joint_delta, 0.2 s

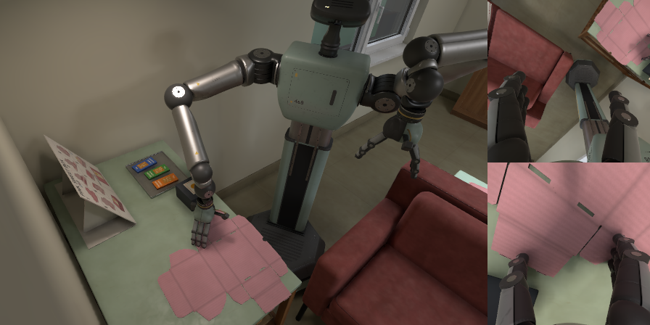R joints 80 43 -117 91 -56 -8 133, 498 -275 797, 0 0 -100, 100 8 1, 126, tips 0 -75 145, 23 75 146, 0 75 146, -23 74 147. L joints 162 41 -133 119 -78 49 -117, 414 255 1286, 0 0 -100, 0 -100 0, 126, tips 0 76 145, 23 -74 147, 0 -74 147, -23 -74 147. Torso joints 812. Base. Camera 1184 71 1824, -72 -22 -65, -35 93 7

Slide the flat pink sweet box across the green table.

R486488507554495459543500t500501501i500499501m500498500r500500500 L500499500498499501499500 B500500500
